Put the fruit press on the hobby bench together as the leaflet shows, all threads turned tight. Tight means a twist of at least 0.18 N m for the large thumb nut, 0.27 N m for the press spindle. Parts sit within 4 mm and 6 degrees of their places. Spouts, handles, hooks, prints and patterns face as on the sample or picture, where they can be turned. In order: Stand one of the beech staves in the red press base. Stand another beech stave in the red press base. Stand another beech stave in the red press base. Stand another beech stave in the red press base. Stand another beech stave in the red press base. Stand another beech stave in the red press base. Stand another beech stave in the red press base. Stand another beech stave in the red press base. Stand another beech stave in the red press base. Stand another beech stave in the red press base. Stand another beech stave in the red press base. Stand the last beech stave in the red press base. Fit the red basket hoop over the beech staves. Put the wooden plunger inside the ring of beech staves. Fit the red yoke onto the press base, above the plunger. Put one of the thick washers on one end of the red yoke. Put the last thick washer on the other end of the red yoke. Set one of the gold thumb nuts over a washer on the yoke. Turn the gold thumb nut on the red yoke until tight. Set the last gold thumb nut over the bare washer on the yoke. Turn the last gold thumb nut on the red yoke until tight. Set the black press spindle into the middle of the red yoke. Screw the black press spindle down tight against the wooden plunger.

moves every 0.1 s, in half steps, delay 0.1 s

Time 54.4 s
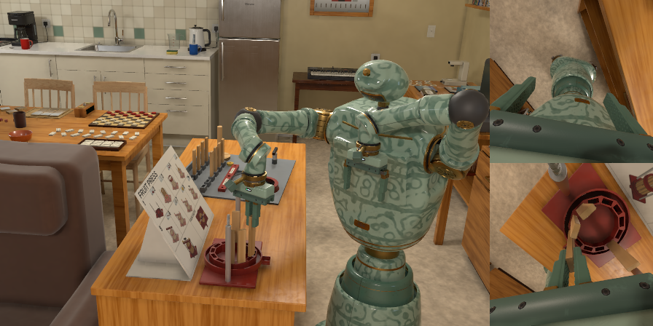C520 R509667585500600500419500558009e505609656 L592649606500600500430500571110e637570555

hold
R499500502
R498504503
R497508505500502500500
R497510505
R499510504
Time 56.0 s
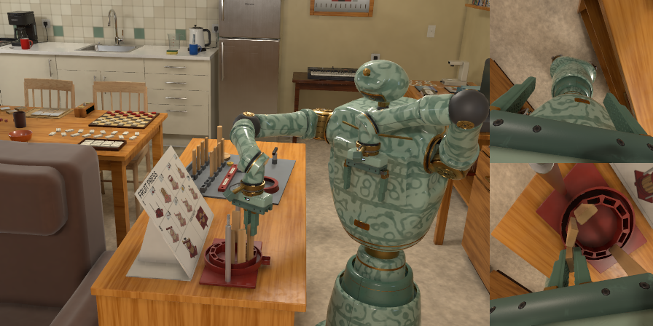C520 R508674585500600500419500559009e504614657 L592649606500600500430500571110e637570555

R502510501
R502510501
R502510501
hold
R500500500
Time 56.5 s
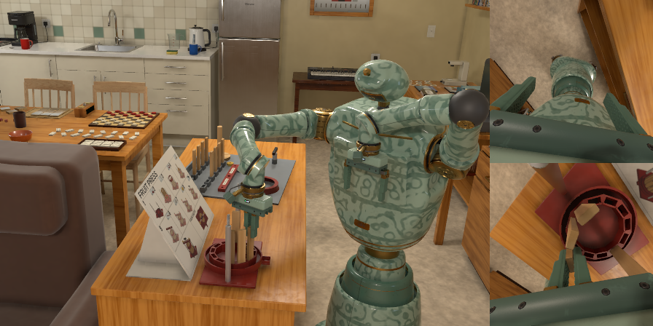C520 R508676585500600500419500559009e504614657 L592649606500600500430500571110e637570555

hold
hold
hold
hold
hold
R502500501500500500525
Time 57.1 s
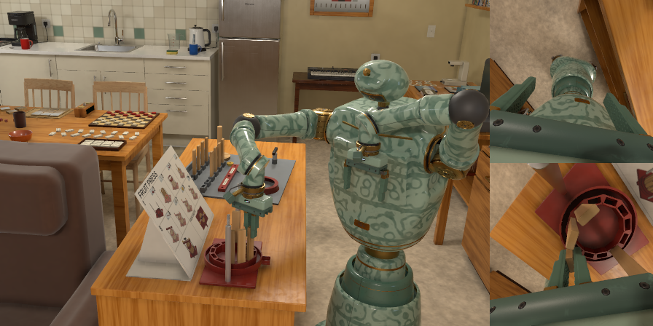C520 R508676585500600500419500559009e504614657 L592649606500600500430500571110e637570555

hold
hold
R500498500
R500496500
R500488500
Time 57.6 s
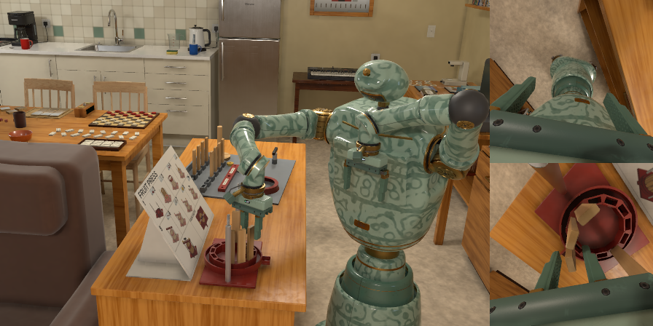C520 R508676585500600500419500559034e504614657 L592649606500600500430500571110e637570555

R499474502
R500452503
R502434504
R505428518
R509436536502498501500
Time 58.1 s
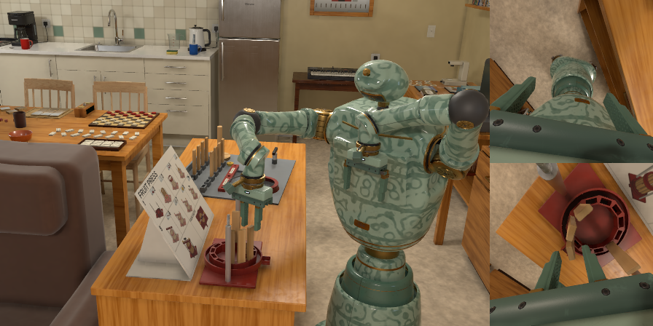C520 R508667586500600500419500559034e504609658 L592649606500600500430500571110e637570555

R513454568
R518472596500496500500
R519490616500494500500
R518502625501492498500
R511510627501490498500
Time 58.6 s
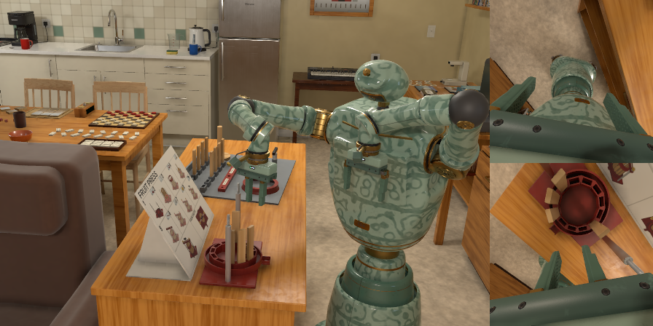C520 R511656601499600499418500557034e498603675 L592649606500600500430500571110e637570555

R501514628501490498500
R487518627503490500500
R475520626503492500500
R466520622503492500500
R459518621503490500500
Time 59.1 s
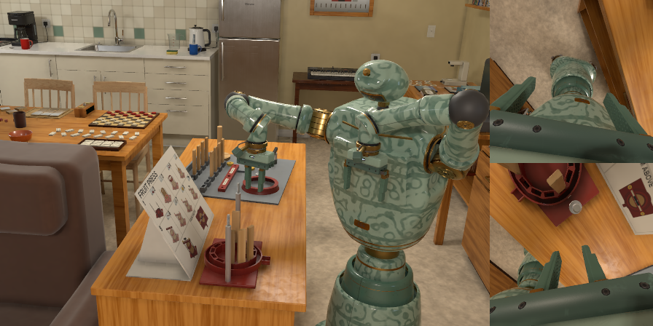C520 R510660637499600499413500549034e495607707 L592649606500600500430500571110e637570555

R455516620503490500500
R454512622503492500500
R453508623503492500500
R454504622502490501500
R454500622502490501500
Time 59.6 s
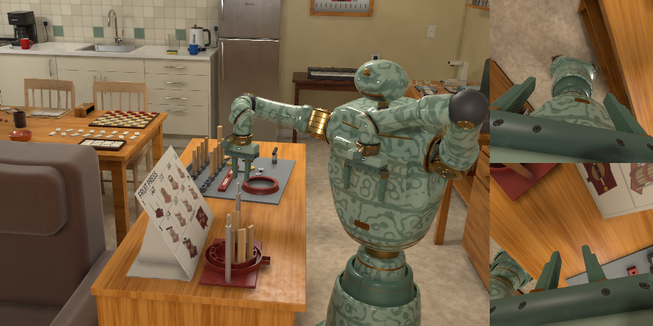C520 R499663667500600499409500542034e506616739 L592649606500600500430500571110e637570555

R454496622502492501500
R454492622503492500500
R454488622503490500500
R454486622503490500500
R456486623502492501500
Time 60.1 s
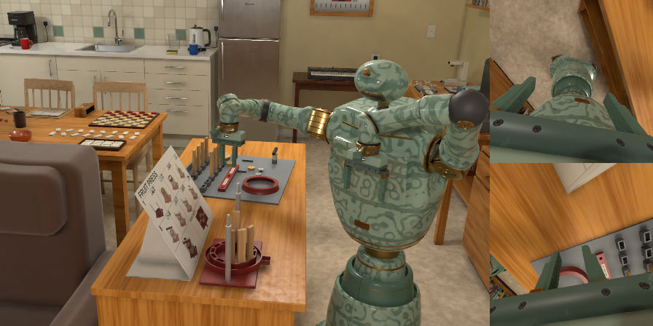C520 R487662698500600499406501534034e523626758 L592649606500600500430500571110e637570555

R458484622502492501500
R462484625504490501500
R463486626504490501500
R466488625502492501500
R469500620502494501500
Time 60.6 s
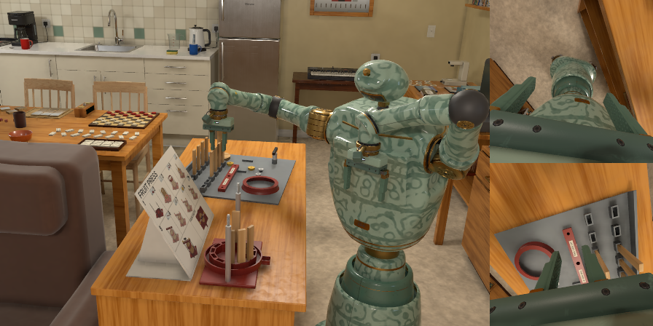C520 R477658729500600499404500526034e535623766 L592649606500600500430500571110e637570555

R471514611502494501500
R476536586
R484556557503498500500e508516503
R491570530e506528502
R496570512502498501500e504532501
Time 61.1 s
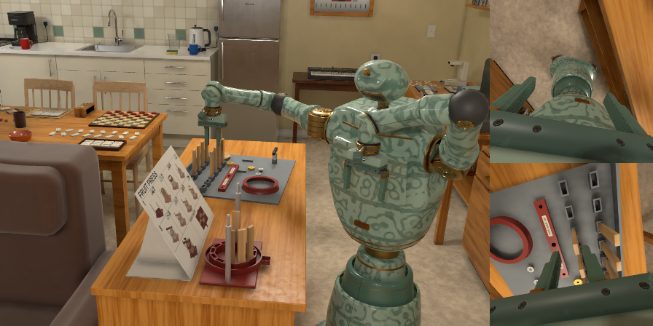C520 R470664753500600499403501522034e539622768 L592649606500600500430500571110e637570555

R500554503
R502534501502500501500
R500514500
R500504500
hold
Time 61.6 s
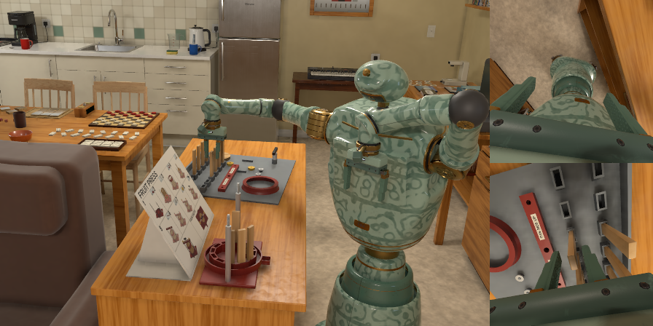C520 R470676755500600500402500522034e540627768 L592649606500600500430500571110e637570555

hold
R502498501500500500466
hold
hold
hold
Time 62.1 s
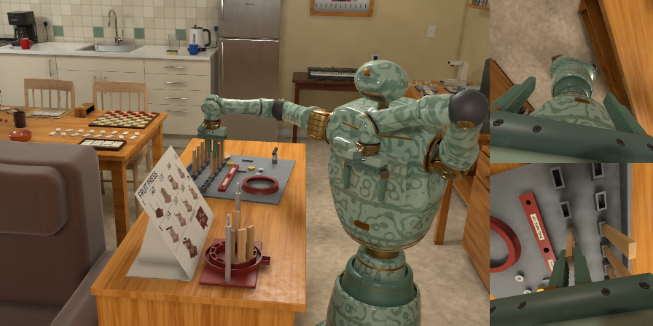C520 R470676755500600500402500522009e540627768 L592649606500600500430500571110e637570555

R500494500
R500486500
R500468500
R500446500
R506432492
R516430477500498500500e502480501
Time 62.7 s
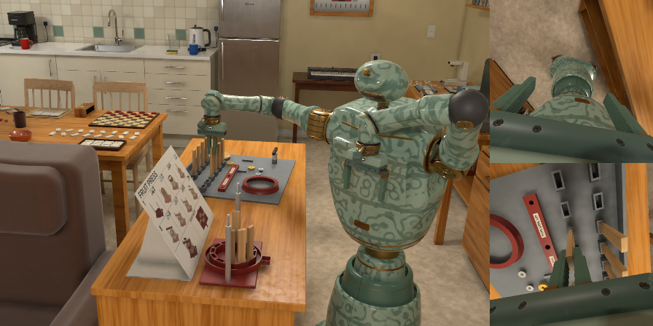C520 R470670755500600500402500522009e540624768 L592649606500600500430500571110e637570555

R529442455
R541460431
R549480410
R553494396498498499500e500514500
R551502389498496499500e483522493
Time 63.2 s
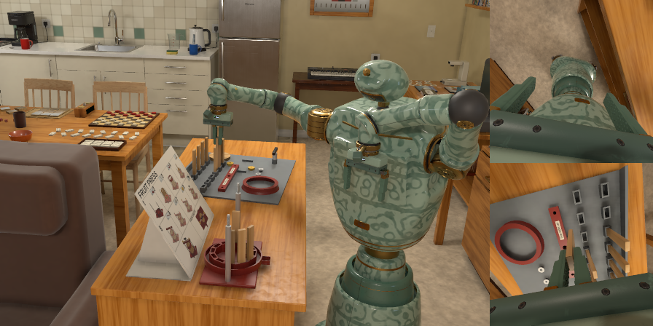C520 R478657741499600501402499521009e541621769 L592649606500600500430500571110e637570555

R545506387e469518485
R540508384498498499500e456514479
R535510380498498499500e443508470
R531506380e433504463
R528506380498496499500
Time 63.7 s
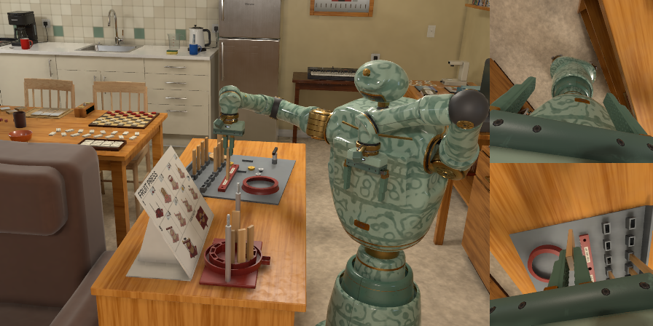C520 R489659712500600501402499519009e533624764 L592649606500600500430500571110e637570555

R528504380
R529504379497496500500
R533500379
R535496380
R535492380498498499500
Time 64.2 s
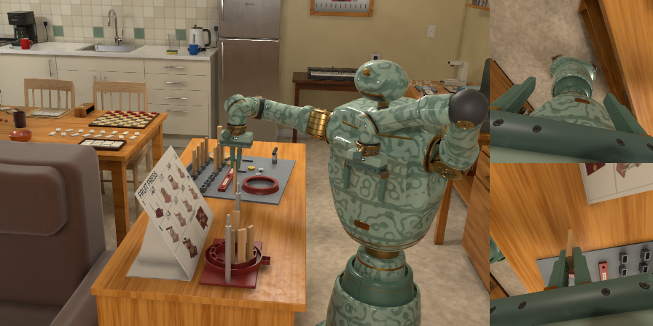C520 R496660681499600501401499516009e513620749 L592649606500600500430500571110e637570555

R535488380498496499500e435462398
R537482382e445464393
R535476383497498500500
R534476382498498499500
R528476380498498499500
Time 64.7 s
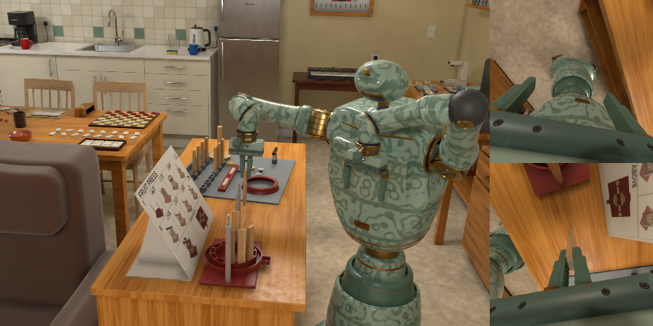C520 R505657651500600501401499514009e498612721 L592649606500600500430500571110e637570555

R525480381498498499500
R522488378497498500500
R517496378497496500500
R513506377
R511516380
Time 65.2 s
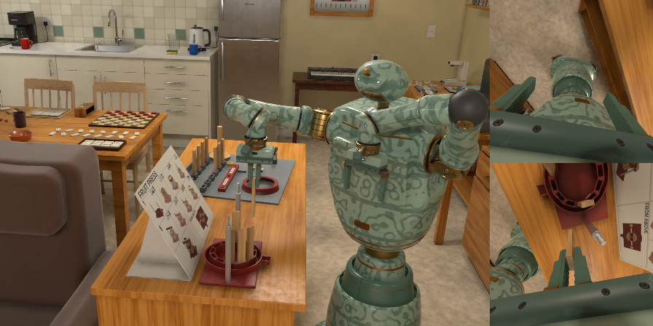C520 R510653621500600501401500512009e495607689 L592649606500600500430500571110e637570555

R508528388499498502500
R505536406
R503546433
R500544461
R499536484497500500500
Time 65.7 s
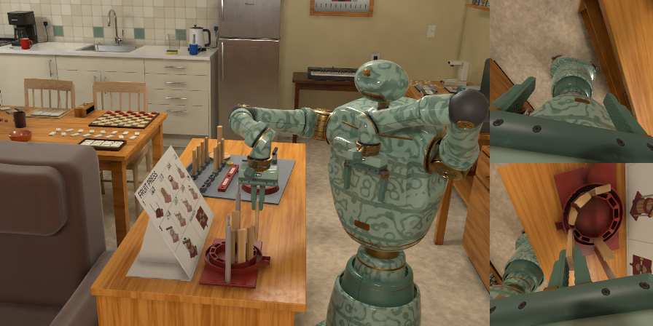C520 R512660595500600501401500510009e500609665 L592649606500600500430500571110e637570555

R500520497
R500508500
hold
hold
hold
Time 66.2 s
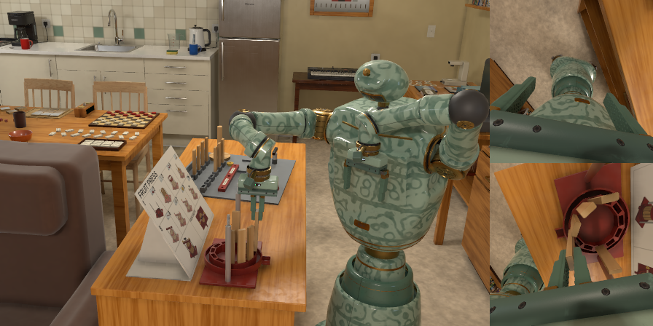C520 R512666593500600500401500510009e500613664 L592649606500600500430500571110e637570555

R499500502
R497504500
R494508501
R493510500
R494510501
R499510502
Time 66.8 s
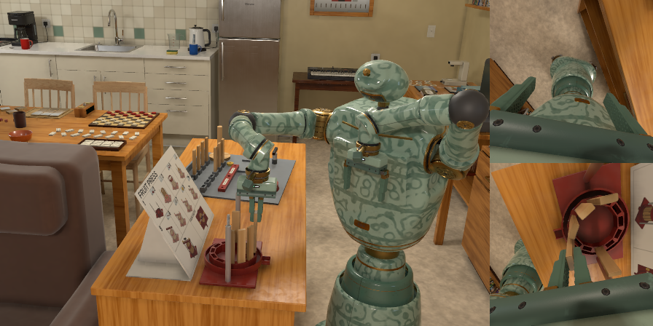C520 R511667593500600500401500510009e500614664 L592649606500600500430500571110e637570555

R502510501
R502510501
R500510500
R500510500
R502510501
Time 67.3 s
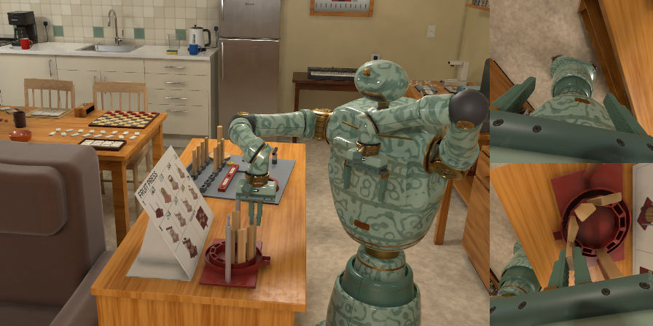C520 R511670593500600500401500510009e500615664 L592649606500600500430500571110e637570555

R502510501
R502512501
R500512500
R500510500
R502510501
